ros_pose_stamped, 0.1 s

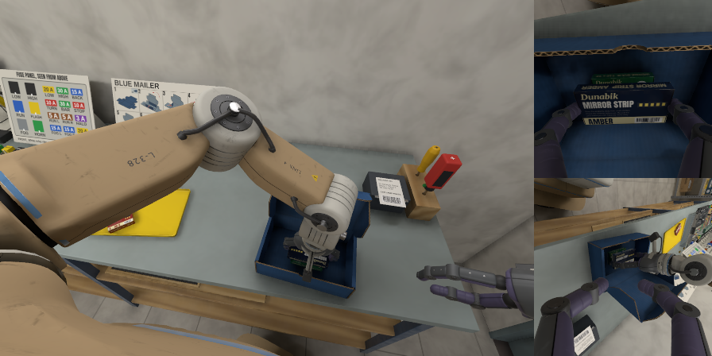R 331 -166 1096, 7 71 -70, -11 70 70, 36, tips 0 -26 146, 0 26 147. L 390 47 911, 25 4 -97, -16 99 0, 103, tips 0 62 147, 0 -58 147. Base. Head 25 47. Camera 88 31 1507, 62 29 -73, 42 -91 0
right_pose: {position: {x: 0.3313, y: -0.1662, z: 1.0958}, orientation: {x: -0.040, y: 0.920, z: 0.385, w: 0.053}}
right_gripper: {position: 0.0355}
right_thumb: {thumb_x: 0.0000, thumb_y: -0.0262, thumb_z: 0.1463}
right_index: {index_x: 0.0000, index_y: 0.0259, index_z: 0.1465}
left_pose: {position: {x: 0.3902, y: 0.0465, z: 0.9110}, orientation: {x: -0.081, y: 0.988, z: 0.011, w: 0.128}}
left_gripper: {position: 0.1028}
left_thumb: {thumb_x: 0.0000, thumb_y: 0.0616, thumb_z: 0.1466}
left_index: {index_x: 0.0000, index_y: -0.0578, index_z: 0.1469}
base: {forward: 0.0000, left: 0.0000, turn_left: 0.000}
head: {pan: 0.437, tilt: 0.821}

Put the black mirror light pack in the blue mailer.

right_pose: {position: {x: 0.3313, y: -0.1665, z: 1.0958}, orientation: {x: -0.040, y: 0.921, z: 0.385, w: 0.054}}
right_thumb: {thumb_x: 0.0000, thumb_y: -0.0263, thumb_z: 0.1463}
right_index: {index_x: 0.0000, index_y: 0.0260, index_z: 0.1472}
left_pose: {position: {x: 0.3932, y: 0.0476, z: 0.8915}, orientation: {x: -0.081, y: 0.988, z: 0.009, w: 0.130}}
left_gripper: {position: 0.0880}
left_thumb: {thumb_x: 0.0000, thumb_y: 0.0428, thumb_z: 0.1479}
left_index: {index_x: 0.0000, index_y: -0.0297, index_z: 0.1470}
head: {pan: 0.438, tilt: 0.820}
